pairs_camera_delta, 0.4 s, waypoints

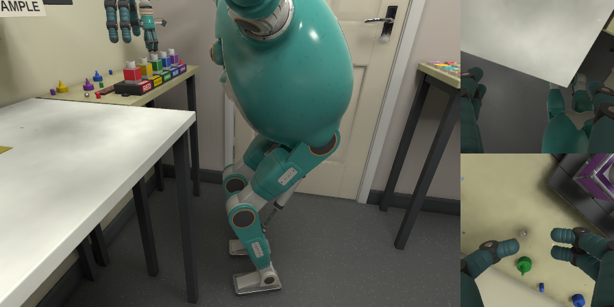R -361 -466 1256, 0 88 47, 48 41 -78, 34, tips 0 -29 129, 12 23 131, -12 23 131. L -210 -252 569, -1 89 46, -10 -46 88, 126, tips 0 75 145, 12 -74 147, -12 -74 147. Base. Camera 1056, 1 -89 -46

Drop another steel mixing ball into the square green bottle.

R: position x=-38 y=+47 z=+41 rotation rx=-0.1 ry=+8.5 rz=+4.5 grip=-6 thumb thumb_x=+0 thumb_y=+5 thumb_z=+0 index index_x=+0 index_y=-1 index_z=+0 middle middle_x=+0 middle_y=-1 middle_z=+0 | L: position x=+0 y=+0 z=+0 | base forward=+0 left=+0 turn_left=+0.0
